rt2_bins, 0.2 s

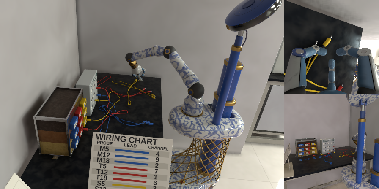R 364 -472 39, -44 -29 -85, -81 54 24, 28, tips 0 -22 133, 19 11 132, -19 11 133. Base. Camera 710 1411 990, -17 -85 -50, -99 15 7

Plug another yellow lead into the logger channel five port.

0 125 117 119 126 128 100 204 128 128 128 128 128 128 128 128 128 128 128 128
